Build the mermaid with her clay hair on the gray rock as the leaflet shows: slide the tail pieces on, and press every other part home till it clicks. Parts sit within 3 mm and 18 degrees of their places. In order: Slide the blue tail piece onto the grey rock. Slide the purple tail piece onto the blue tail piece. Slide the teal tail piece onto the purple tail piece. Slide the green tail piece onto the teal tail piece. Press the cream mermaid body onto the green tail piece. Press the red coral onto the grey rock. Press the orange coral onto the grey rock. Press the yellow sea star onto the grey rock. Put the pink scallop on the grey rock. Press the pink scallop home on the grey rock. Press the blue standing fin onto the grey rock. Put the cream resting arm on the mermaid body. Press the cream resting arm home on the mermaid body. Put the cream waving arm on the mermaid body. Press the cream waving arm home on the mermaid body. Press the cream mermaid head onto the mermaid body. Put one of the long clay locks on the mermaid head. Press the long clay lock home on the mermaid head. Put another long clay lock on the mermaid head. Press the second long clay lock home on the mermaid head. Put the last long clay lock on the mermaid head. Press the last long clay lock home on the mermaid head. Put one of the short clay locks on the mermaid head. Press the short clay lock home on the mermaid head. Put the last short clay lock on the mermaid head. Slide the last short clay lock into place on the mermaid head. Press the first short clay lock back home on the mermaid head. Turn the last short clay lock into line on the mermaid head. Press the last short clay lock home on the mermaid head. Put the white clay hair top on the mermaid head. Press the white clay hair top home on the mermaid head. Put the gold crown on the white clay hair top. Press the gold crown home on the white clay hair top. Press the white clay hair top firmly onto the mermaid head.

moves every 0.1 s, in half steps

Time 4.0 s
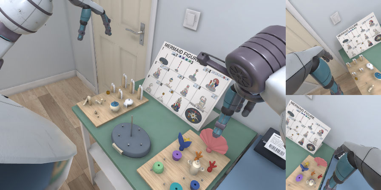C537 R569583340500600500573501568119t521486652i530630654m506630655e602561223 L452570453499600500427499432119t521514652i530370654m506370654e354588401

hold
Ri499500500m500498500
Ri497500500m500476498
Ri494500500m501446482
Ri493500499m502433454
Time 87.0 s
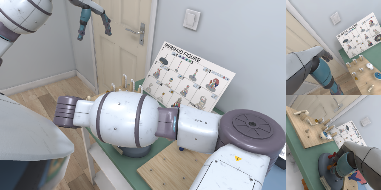C537 R487637370541591497541484590000t520547652i525568654m509556579e562572310 L452570452499600500427499432119t521514652i530370654m506370654e353588401

hold
Rt504522491i504478490
Rt501507498i501493498
R503500501t500499500i500501500
R501498502
R498490501i500501500
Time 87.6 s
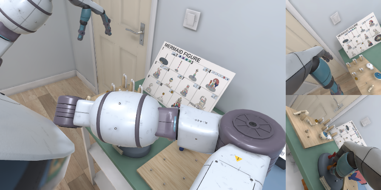C537 R487637370541591497541484590000t520544653i525570654m509556579e562572310 L452570453499600500427499432119t521514652i530370654m506370654e353588401

R490482502500498500500t500500499i500501500
R473472509500494500500t500498500i499503500
R454462515500492500500t501493500i499508500m500500502
R441448525499488503500t501489501i498512500m500501505e461468526
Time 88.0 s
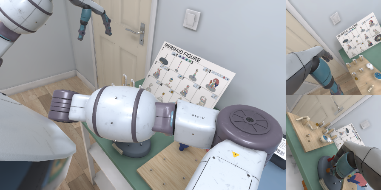C537 R482631372541591498538485591002t520542652i524573654m509556579e558570312 L452570452499600500427499432119t521514652i530370654m506370654e353588401

R437436531499484503500i499509500m500499505e464456522
R440426539499480503500i499505500m500499509e464418513
R448420542500478504500m500499505e465388500
R460412548502476504500m500501505e477392488
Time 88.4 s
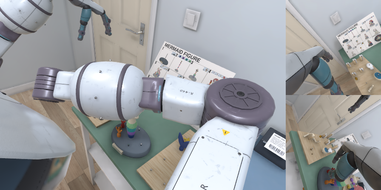C537 R470617380540592502526486596015t521533653i523583655m509554588e550553315 L452570453499600500427499432119t521514652i530370654m506370654e353588401

R472410547500474504500m500500503e496426480
R489410550499472507500m500500503e512448473
R509410551499472507500e521434458
R533412547501470506500m500500502e542444445
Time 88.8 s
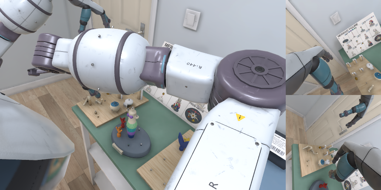C537 R467599390536593508508488599015t521533653i523583655m509555591e550538310 L452570453499600500427499432119t521514652i530370654m506370654e353588401

R553422536501468506500e566494446
R581446522499468507500e589534440
R602472508498468505500e602548428
R611498494498468505500e605554416
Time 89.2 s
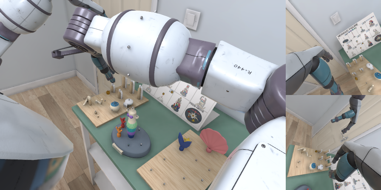C537 R481587396530594515486489598015t521533653i523583655m509555593e566540298 L452570453499600500427500432119t521514652i530370654m506370654e353587400

R608518482498468505500e599562412
R602534474497468503500e593566408
R598542471495468504500e580564409
R594550470495468504500
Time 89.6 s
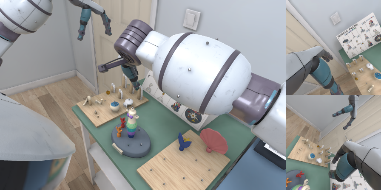C537 R502592391524595520463490593015t521533653i523583655m509555593e584553279 L452570453500600500427500432119t521514652i530370654m506370654e353588400

R592556471495468504500
R589560470495470504500
R588562471494470502500e540560426
R584564473494472502500e535556428
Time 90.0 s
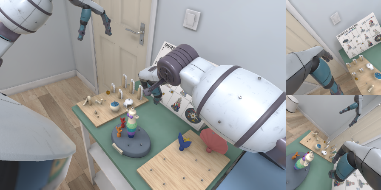C537 R520604385517596522444491582015t521533653i523583655m509555593e595567262 L452570453499600500427499432119t521514652i530370654m506370654e353588401

R582566473494472502500e526558439
R581568476494474502500e520560446
R582568478494474502500e516556452
R582568478496476502500 L500500500
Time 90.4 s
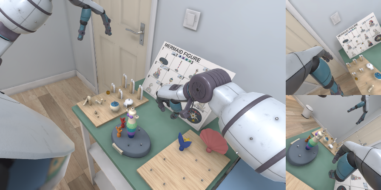C537 R536618379511597522429492570015t521533653i523583655m509555593e600579250 L452570453499600500427500432119t521514652i530370654m506370654e353588400

R580568479496478500500
R577562476496480500500
R571558472496482500500
R556544469497488499500e505524465
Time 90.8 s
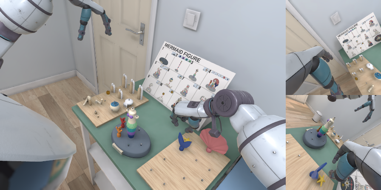C537 R552631374508597521419493559015t521533653i523583655m509555593e601590242 L452570453499600500427499432119t521514652i530370654m506370654e353588401

R540530467497492499500e505510465
R521516473
R509508481498496501500
R502504490
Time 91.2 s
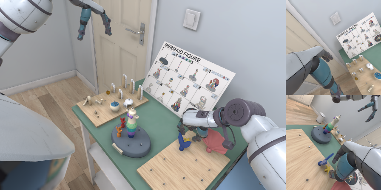C537 R558635368507598521417494555015t521533653i523583655m509555593e602592236 L452570452499600500427499432119t521514652i530370654m506370654e353588401

hold
hold
hold
hold
R500506500t500496500i499504500
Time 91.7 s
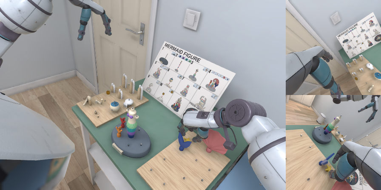C537 R558636368506598521417494555015t521533653i523583655m509555593e602592236 L452570453499600500427499432119t521514652i530370654m506370654e353588401

R500514500
R500524500
R500528500
R500526500t501500500i500501500
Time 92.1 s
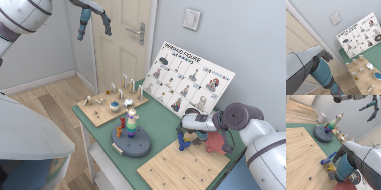C537 R558640368506598520416494555021t521529653i522586655m509555593e601595236 L452570453499600500427499432119t521514652i530370654m506370654e353588401

R500520500
R500512500
hold
hold
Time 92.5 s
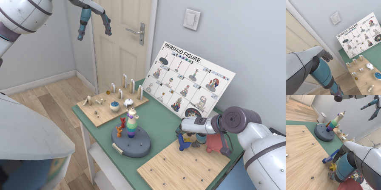C537 R558643368506598520416494555021t521529653i522587655m509555593e601596236 L452570453499600500427499432119t521514652i530370654m506370654e353588401

hold
Rt500503500i500497500
Rt500505500i500495500
hold
Rt500504500i501495500
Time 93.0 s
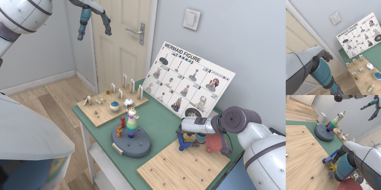C537 R558643368506598521417494555015t522533653i523583655m509555593e601596236 L452570453499600500427499432119t521514652i530370654m506370654e353588401

Rt500504500i501495500
Ri501495500
Rt499503500i500495500
Rt499504500i500496500
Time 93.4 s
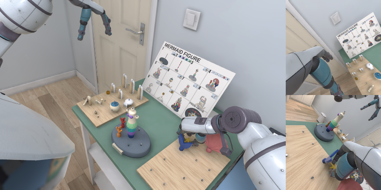C537 R558643368506598521417494555009t522537653i524577655m509555593e601596236 L452570453499600500427499432119t521514652i530370654m506370654e353588401

Rt500504500i500495500
Rt500499500i500497500
Rt501511497i502488496m500500498
Rt503524491i504476490m500499496
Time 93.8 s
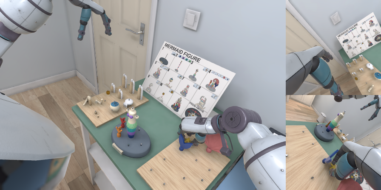C537 R558643368506598521417494555006t521538653i524574655m509555592e601596236 L452570453499600500427499432119t521514652i530370654m506370654e353588401

Rt504530489i505473488
Rt503523492i504481492m500500496
R500492500t502516496i502487496m500500496
R500480500t502515496i502488496m500500496
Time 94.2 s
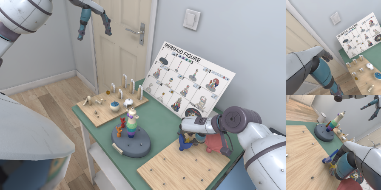C537 R558642368506598521417494555003t521540653i525573654m509554587e601596236 L452570453499600500427499432119t521514652i530370654m506370654e353588401

R503462497m500500496e504474498
R506448489t502514496i502486495m500500496
R500430485500496500500
R487416484500490500500m500500496
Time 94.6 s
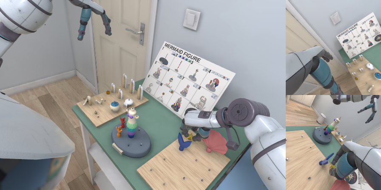C537 R558632366506598521416494554003t521540653i524573654m509554582e602591235 L452570453499600500427499432119t521514652i530370654m506370654e353588401

R467418484500482500500t503516495i503485495e501464513
R443436483500472500500t503520493i503482493m500501497e499470522
R427462483500464500500t504523492i504478492
R425484482498462501500t504526491i504475490m500501499
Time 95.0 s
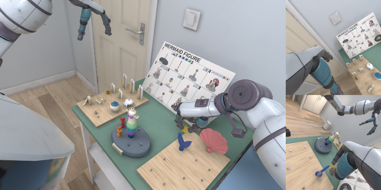C537 R548618363503597523408494538003t521541653i524573654m509555579e602585238 L452570452499600500427499432119t521514652i530370654m506370654e353588401

R427502483498462501500t504529489i505472488
R429512483498460501500t505532487i506469486e491512539
R427516483500460500500e490512542
R425520487500462500500t504530489i505471488e487514547
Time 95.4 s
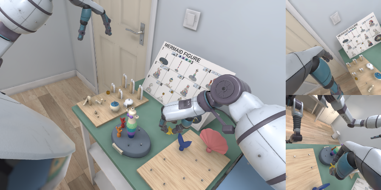C537 R533619359497597523401494511002t521541652i524573654m509556578e600588246 L452570453499600500427499432119t521514652i530370654m506370654e353588401

R418528487498464501500t504529489i505472488e485524550
R411534486498466501500t504522493i504479492m500501499e481528552
R406540488498474501500t503515496i500485495m500501498e483522547
R407538492t504514496i499486495m500500499
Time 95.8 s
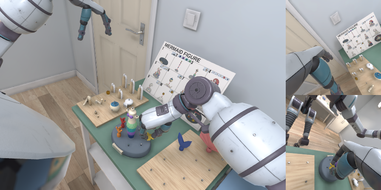C537 R514626356491597521401494487003t520541653i526573655m509556578e597593256 L452570453499600500427499432119t521514652i530370654m506370654e353588401

R416534497t504517495i501484494
R434528502t505520493i504481492m500500501
R454522505t505524492i504477491
R473512503t505527490i504475489
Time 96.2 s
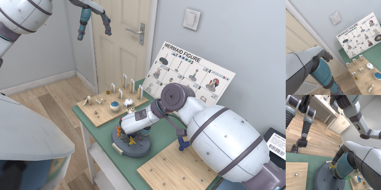C537 R500632356491598520401494486003t521541653i525572654m509556578e594596264 L452570453499600500427499432119t521514652i530370654m506370654e353588401

R486506502t504521493i503481493
R494502501t503515496i502486496
hold
R500500500i502486495
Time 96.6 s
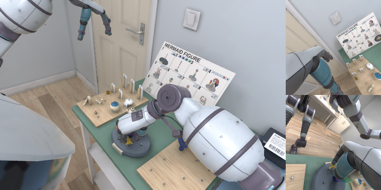C537 R498633357491598520401494486003t521541653i524573655m509556578e593597264 L452570453499600500427499432119t521514652i530370654m506370654e353588401

hold
hold
R500502500500502500500
R500504500500506500500
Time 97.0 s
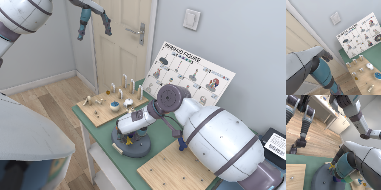C537 R498633357491598520401494487003t521541653i524573655m509556578e593597264 L452570453499600500427499432119t521514652i530370654m506370654e353588401

R500508500500506500500
R500510500
R500512500e502500495
R500512500
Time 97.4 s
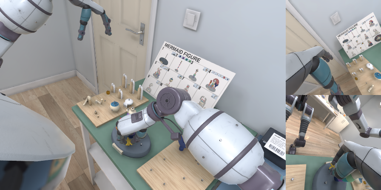C537 R498635357492598521401494489003t521541653i524573655m509556578e594597263 L452570453499600500427499432119t521514652i530370654m506370654e353588401

R502510499
R500510500
R500510500
R500510500
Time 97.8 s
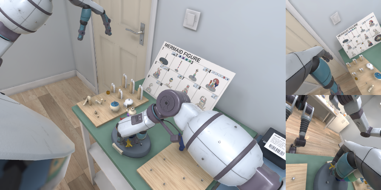C537 R498637357492598521401494489003t521541653i524573655m509556578e594598263 L452570453499600500427499432119t521514652i530370654m506370654e353588401

R500510500
R500514500t505518494i503482494
R500518500t505522492i504479492
R501522502t506525491i505476490
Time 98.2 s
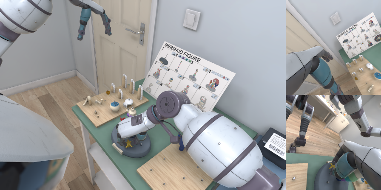C537 R498638357492597521401494489003t521541653i524573655m509556578e594599263 L452570452499600500427499432119t521514652i530370654m506370654e353588401

R501502502500500500500t504528489i505472488
Rt504531488i505469486
hold
Ri504469486
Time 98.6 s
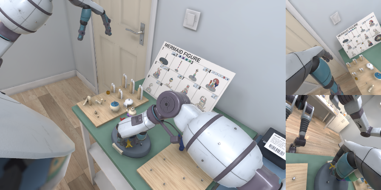C537 R498638357492597521401494490002t521542653i524572654m509556578e594599263 L452570453499600500427499432119t521514652i530370654m506370654e353588401

Ri506469486
hold
Rt504530488i505470487
R500502500t502515495i503485495
Rt501500500i501500500
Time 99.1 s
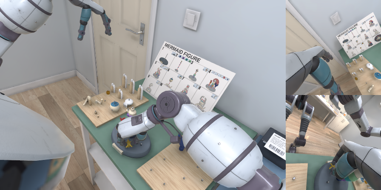C537 R498637357492597521401494490003t521541653i525573655m509556578e594599263 L452570452499600500427499432119t521514652i530370654m506370654e353588401

R498500501t501499500i501500500
R500500500t500499500i500501500
R502494499
R505486496t500499500i500501500
R515472494t500495500i499505499m500500502
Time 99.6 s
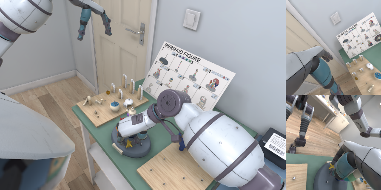C537 R499635356492597521401494489006t521539653i525575655m509556578e594598263 L452570453499600500427499432119t521514652i530370654m506370654e353588401

R530462489t500492500i498509499m500499507
R546448491498500501500e514470477
R558436499496496500500i499505500m500500507e510464487
R565428509491492499500m500500504e501456508
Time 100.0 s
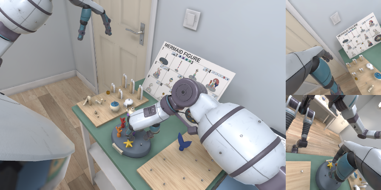C537 R509624355491598519401494488017t521532653i523584654m509555586e596593259 L452570452499600500427499432119t521514652i530370654m506370654e353588401

R567428519488486497500m499500503e496452526
R570430526483482496500m499500503e488452542
R574434529481480495500e481452552
R578440534480478493500m500500503e475448559
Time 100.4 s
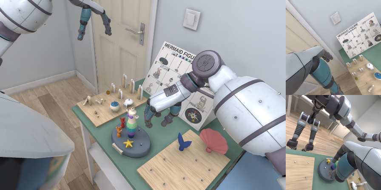C537 R524610360491599507403493476018t521532653i523584654m508555589e594584265 L452570453499600500427499432119t521514652i530370654m506370654e353587401

R581452537479476492500e469450565
R585470542478476490500m500500502e464458572
R590492546480476489500m500500502e459458577
R588516547479476487500e455442572
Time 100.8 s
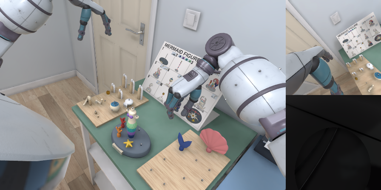C537 R543605367496600492408493460018t521532653i523584654m508555592e588575279 L452570453499600500427499432119t521514652i530370654m506370654e353588401

R583534545481476486500m500499502e451426567
R578548538484480487500e451438563
R575558533486482488500e451462558
R576562524491486489500e458470549
